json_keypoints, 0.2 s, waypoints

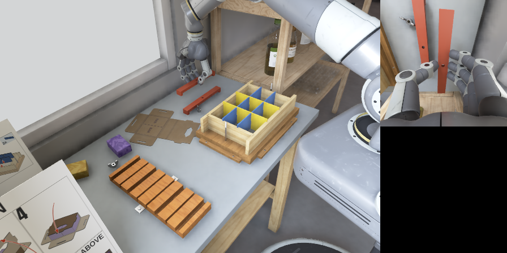R 782 -1 79, 4 1 -100, 97 25 4, 20, tips 0 -24 175, 30 20 178, 0 20 178, -30 19 178. Camera -114 569 675, 67 -39 -62, -55 -84 -6
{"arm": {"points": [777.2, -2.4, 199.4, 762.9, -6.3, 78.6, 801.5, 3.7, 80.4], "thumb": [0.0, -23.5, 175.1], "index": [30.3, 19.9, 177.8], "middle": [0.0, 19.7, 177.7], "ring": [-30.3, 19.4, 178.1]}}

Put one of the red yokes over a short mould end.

{"arm": {"points": [770.5, -0.8, 243.1, 763.5, -2.9, 122.7, 787.5, 3.9, 123.7], "thumb": [0.0, -10.5, 169.9], "index": [30.3, 13.0, 175.3], "middle": [0.0, 13.8, 175.1], "ring": [-30.3, 11.6, 175.8]}}
